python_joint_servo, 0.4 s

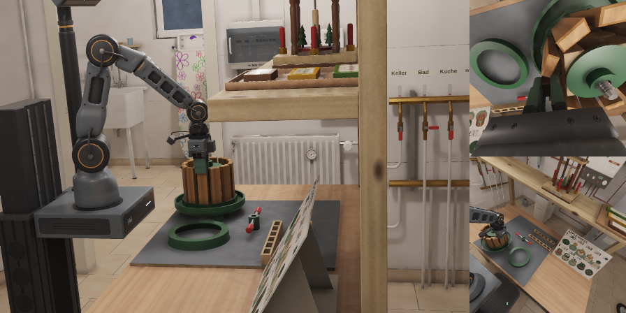R joints -20 6 128 1 46 -160, 375 115 184, 0 1 -100, 1 100 1, 13. Torso joints 586. Base. Camera 875 -1728 657, -20 95 -22, 98 19 -6
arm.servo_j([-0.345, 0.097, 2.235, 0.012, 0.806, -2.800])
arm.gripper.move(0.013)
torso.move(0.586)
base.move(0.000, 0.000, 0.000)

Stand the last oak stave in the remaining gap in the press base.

arm.servo_j([-0.345, 0.099, 2.240, 0.013, 0.797, -2.796])
arm.gripper.move(0.028)
